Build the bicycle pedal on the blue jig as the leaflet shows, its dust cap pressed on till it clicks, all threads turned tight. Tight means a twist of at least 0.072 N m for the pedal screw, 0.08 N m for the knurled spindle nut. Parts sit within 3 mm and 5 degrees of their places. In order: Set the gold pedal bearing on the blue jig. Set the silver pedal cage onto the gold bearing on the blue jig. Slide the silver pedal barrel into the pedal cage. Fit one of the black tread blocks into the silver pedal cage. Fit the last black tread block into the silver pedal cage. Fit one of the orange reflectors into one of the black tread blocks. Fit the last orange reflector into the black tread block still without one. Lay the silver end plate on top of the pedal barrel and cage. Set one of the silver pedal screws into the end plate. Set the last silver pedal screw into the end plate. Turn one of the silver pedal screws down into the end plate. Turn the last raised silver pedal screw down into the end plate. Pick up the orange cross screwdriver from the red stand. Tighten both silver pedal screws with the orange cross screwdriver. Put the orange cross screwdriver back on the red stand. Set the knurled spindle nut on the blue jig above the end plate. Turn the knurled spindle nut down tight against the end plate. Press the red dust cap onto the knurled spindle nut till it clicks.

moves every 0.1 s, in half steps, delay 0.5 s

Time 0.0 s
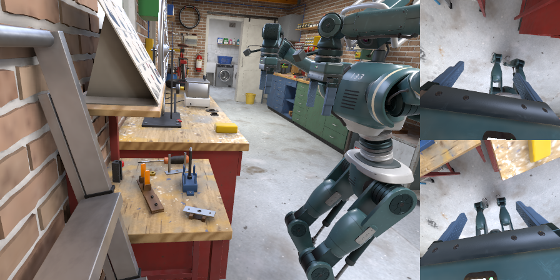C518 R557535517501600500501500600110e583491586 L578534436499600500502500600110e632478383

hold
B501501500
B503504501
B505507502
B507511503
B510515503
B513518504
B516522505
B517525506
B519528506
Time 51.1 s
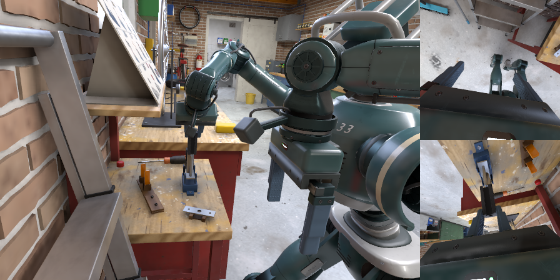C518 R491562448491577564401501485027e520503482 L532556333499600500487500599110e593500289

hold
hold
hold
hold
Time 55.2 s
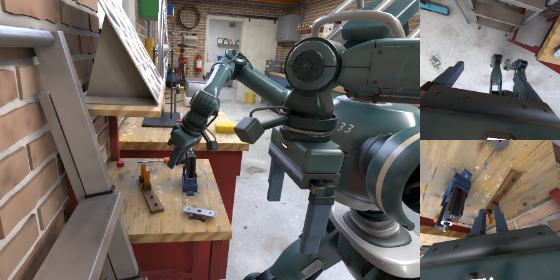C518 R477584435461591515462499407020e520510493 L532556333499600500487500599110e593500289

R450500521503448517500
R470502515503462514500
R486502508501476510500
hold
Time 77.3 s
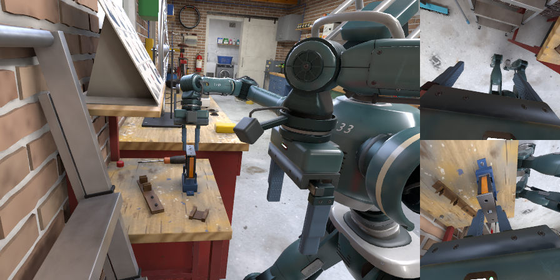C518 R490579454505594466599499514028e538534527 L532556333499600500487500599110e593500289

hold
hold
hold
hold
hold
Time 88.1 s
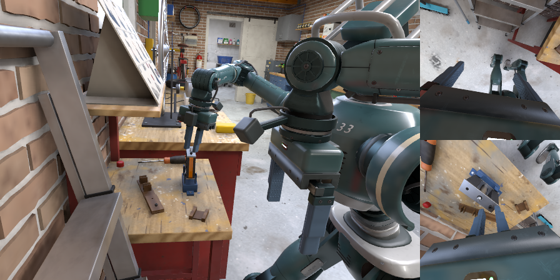C518 R490575446486599498586511450025e531518515 L532556333499600500487500599110e593500289

R453568443507446516500e461522449
R453566443507448516500
R457562450508452514500
R464554460507460513500
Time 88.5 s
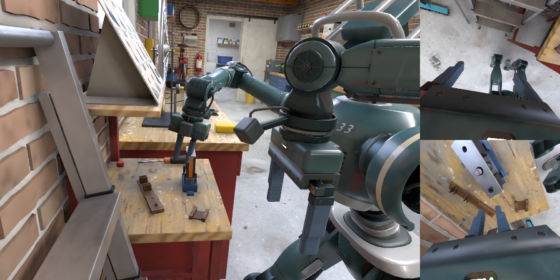C518 R483581435480598494596518479025e524519508 L532556333499600500487500599110e593500289

R476540473504472510500
R489528486504482507500
R496514496503492503500
hold
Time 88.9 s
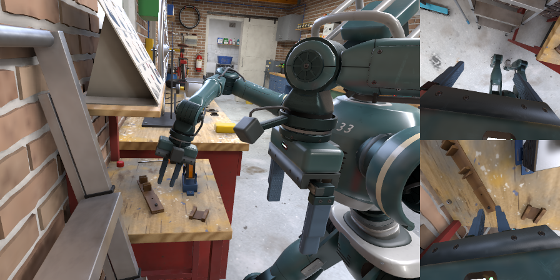C518 R473595422473596490594529518025e516524497 L532556333499600500487500599110e593500289

hold
hold
R500502500503500494500
R500504500506500486500
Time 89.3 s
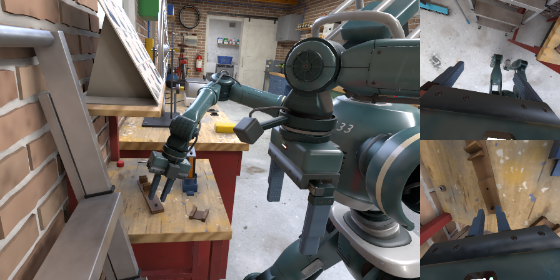C518 R469603417469594488587533537025e512529491 L532556333499600500487500599110e593500289

R501506499509500475500
R503508500513500465500
R501506499515500463500
R501506499512500469500
R501512499506500483500
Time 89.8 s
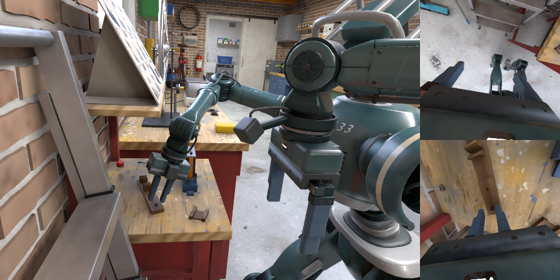C518 R469603417471595489587531537025e511530490 L532556333499600500487500599110e593500289

R500516500503500494475
R501512501
hold
hold
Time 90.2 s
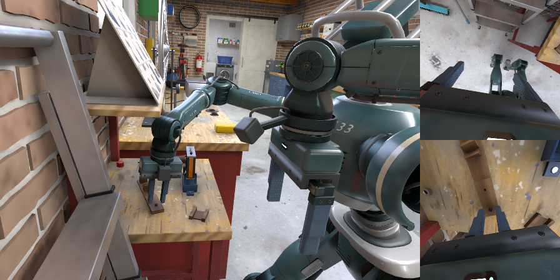C518 R469605417493600497592508539025e508532482 L532556333499600500487500599110e593500289

hold
hold
hold
hold
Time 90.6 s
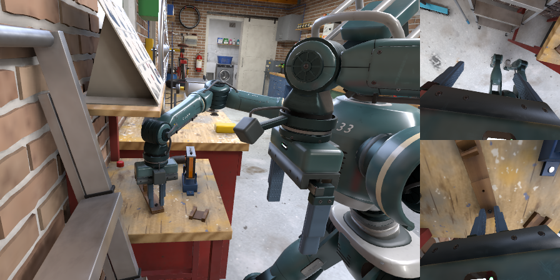C518 R469607417501600500592499539015e507534478 L532556333499600500487500599110e593500289

R500492500
R501486501501498501500
R511486503504492507500
R525490512508484514500
R549484525515476513500e514462523
R569476536520470509500e518454527
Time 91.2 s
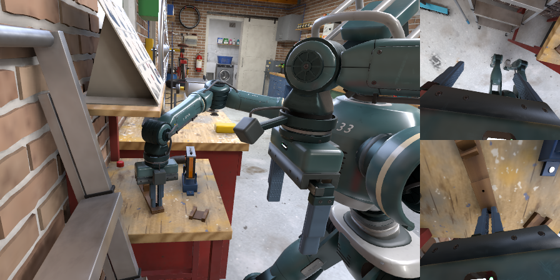C518 R469607417501600500592499539008e507534479 L532556333499600500487500599110e593500289

R581466544521468502500
R583458548521468496500
R577450551520466492500
R569440553516464487500
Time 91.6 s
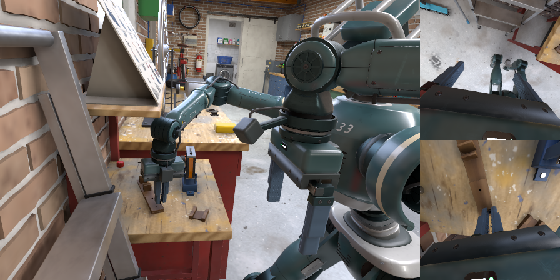C518 R473604419493600504588504547008e508531481 L532556333499600500487500599110e593500289

R557432559513460485500
R542428563509458483500
R519430568503452483500
R496434573496448482500e551500578
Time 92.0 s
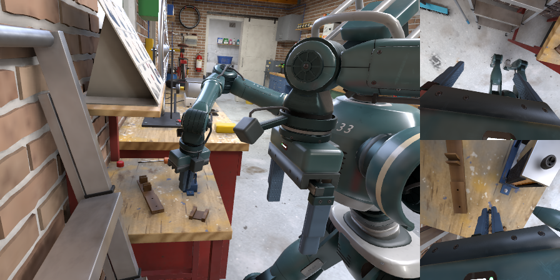C518 R490597428489598517574496567008e513522488 L532556333499600500487500599110e593500289

R473448579490444481500e551516578
R457466576485444484500e544530568
R450488566482446487500e535538556
R454504550480452491500e524534539
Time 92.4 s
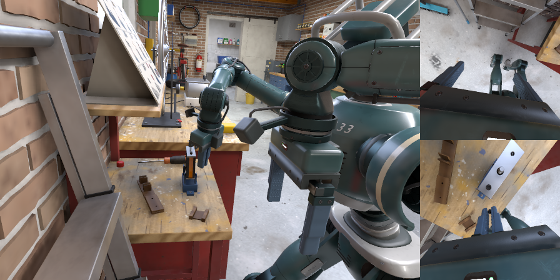C518 R501582441493597522550485585008e520516499 L532556333499600500487499599110e593500289

R471510528486464494500
R486512514492476497500
R494508503
R497502500499498501500
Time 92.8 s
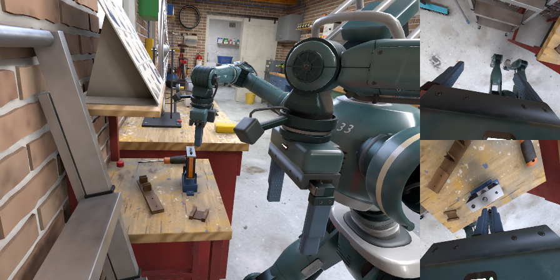C518 R494572457498599510510490599008e531519515 L532556333499600500487499599110e593500289

hold
hold
R501502499503500500500
R503504500508498500500
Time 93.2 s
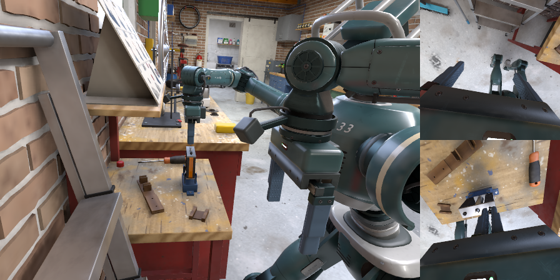C518 R489575463501600500486500599008e534525521 L532556333499600500487500599110e593500289

R503506500511498503500
R501506499511500503500
hold
hold
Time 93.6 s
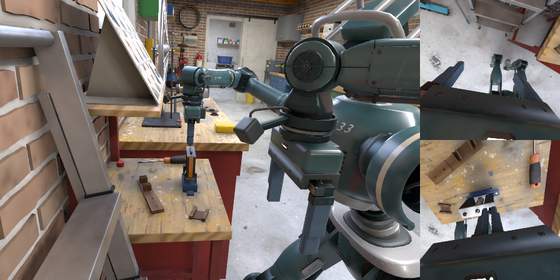C518 R489575463500600500486500599008e534525521 L532556333499600500487500599110e593500289

hold
R500504500
R499510501499500499500
R499512501
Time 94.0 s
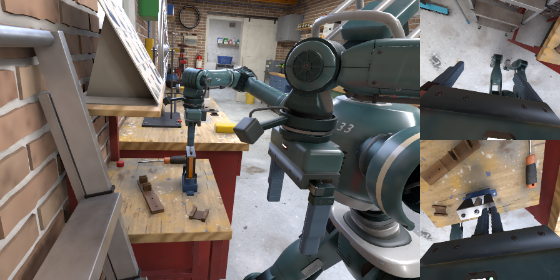C518 R489576462499600508485492599008e533524520 L532556333499600500487500599110e593500289

R500508500
R501504499
R500502500
hold
hold
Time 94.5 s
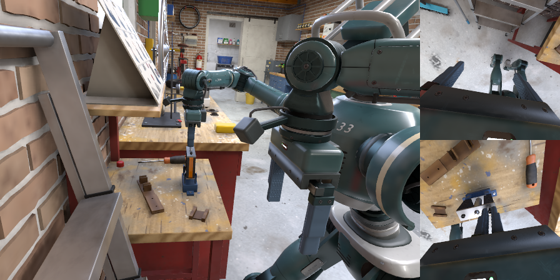C518 R489577462499600507485493599008e532524520 L532556333499600500487500599110e593500289

R500500500500520500500
R500500500500542500500
R500500500500568500500
R500500500500586500500e499488493
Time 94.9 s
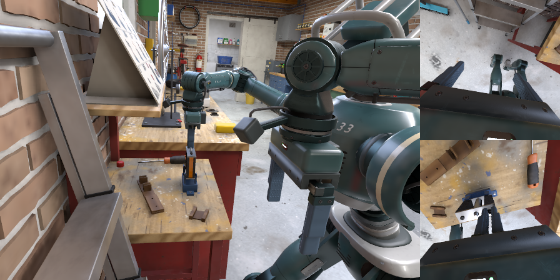C518 R489578462500600507485493599008e532525520 L532556333499600500487500599110e593500289

R500500500500596500500
R500500500500600500500
R500500500500600500500
R500500500500600500500e503494500
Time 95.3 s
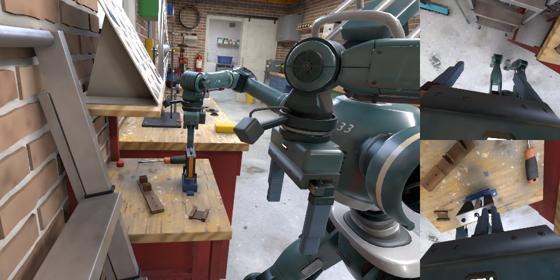C518 R489578463501600507500493600008e532525519 L532556333499600500487500599110e593500289

R500500500500598500500
R500500500500598500500
R500500500500598500500e510490504
R501500501500596500500
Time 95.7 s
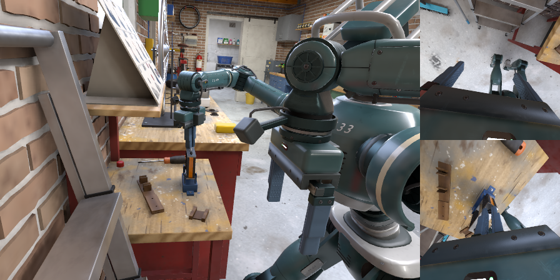C518 R489578462505600506563492577008e532523519 L532556333499600500487500599110e593500289

R500500500500578500500
R500500500500556500500
R500500500500528500500
hold
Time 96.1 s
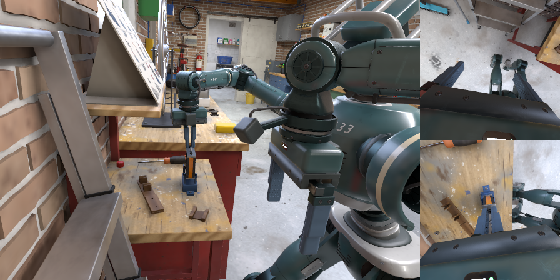C518 R489578462508600501598492515008e533523519 L532556333499600500487500599110e593500289

hold
R500500500500500500510
R500500500500500500509
hold
